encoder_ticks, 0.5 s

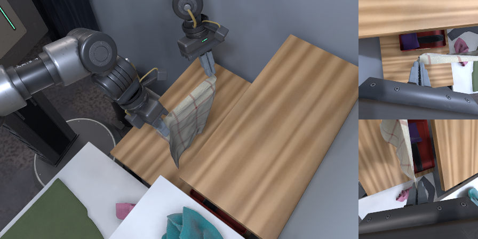R joints 112 -2 -106 74 -71 -2 -92, 659 -1 1161, 47 3 -88, 87 -20 45, 2. L joints 121 24 -126 82 -50 15 -58, 694 215 1176, 40 -15 -91, -50 -86 -8, 3. Torso joints 823. Base. Camera 858 -269 1842, -23 41 -88, 90 44 -3
3317,2029,840,2893,1239,2031,1003,2,3424,2318,610,2986,1480,2218,1393,3,823,0,0,2048

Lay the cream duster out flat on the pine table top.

3266,2022,805,2840,1286,2009,961,3,3350,2295,632,2911,1485,2199,1352,3,822,0,0,2048
